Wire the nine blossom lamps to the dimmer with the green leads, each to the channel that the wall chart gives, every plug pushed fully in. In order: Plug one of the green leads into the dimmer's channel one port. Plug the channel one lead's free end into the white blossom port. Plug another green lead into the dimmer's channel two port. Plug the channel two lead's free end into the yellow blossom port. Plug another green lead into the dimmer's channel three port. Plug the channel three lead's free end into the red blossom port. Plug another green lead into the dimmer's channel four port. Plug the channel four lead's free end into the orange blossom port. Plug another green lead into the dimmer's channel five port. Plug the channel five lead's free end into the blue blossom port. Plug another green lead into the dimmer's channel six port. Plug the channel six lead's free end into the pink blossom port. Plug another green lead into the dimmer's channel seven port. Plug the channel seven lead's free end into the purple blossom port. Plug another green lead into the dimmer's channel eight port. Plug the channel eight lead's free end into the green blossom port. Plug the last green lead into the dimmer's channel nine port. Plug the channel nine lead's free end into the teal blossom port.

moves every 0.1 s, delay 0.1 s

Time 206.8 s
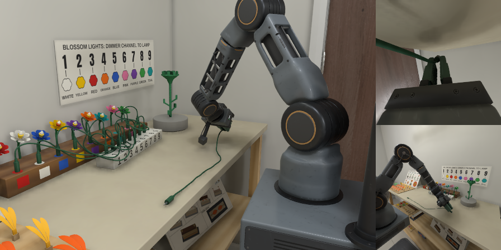C514 R533576547547563561421500561011e545483471

R443490497483521516500
R444491498483523519500
R446491498484523520500
R451491498486524522500
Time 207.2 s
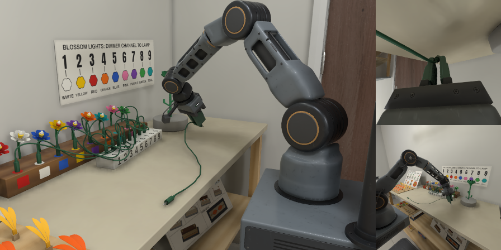C514 R509571545542586528445499583011e537490475

R455492499487525524500
R461493499490526526500
R465494499492527527500
R470495498495527528500
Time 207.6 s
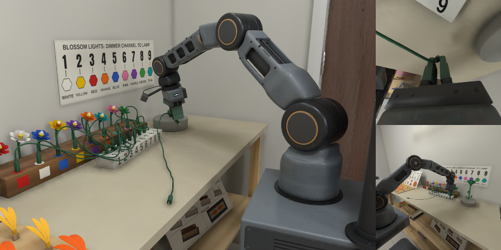C514 R491568544513599504479499598011e536495480

R474496498497528529500
R477499498500527529500
R477502500502527528500
R475507502504523524500
